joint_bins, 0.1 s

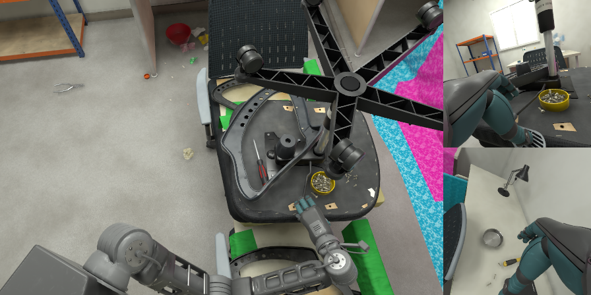R joints 121 15 -85 82 -96 92 -114, 548 19 1190, 0 0 -100, 100 0 0, 96, tips 15 -12 123, 21 106 124, 4 106 125, -13 107 122. L joints 37 0 36 85 -91 -102 94, 414 626 865, -14 54 -83, 82 -41 -41, 74, tips 16 -3 125, 21 -91 125, 4 -91 125, -13 -92 122. Torso joints 231. Base. Camera 340 200 1890, -25 43 -87, 89 46 -3

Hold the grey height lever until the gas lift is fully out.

128 128 128 128 128 128 128 255 128 128 128 128 128 128 128 128 128 128 128 128 130 128 126 131 127 128 123 212 128 128 128 128 128 128 128 128 128 128 128 128 128 128 128 128
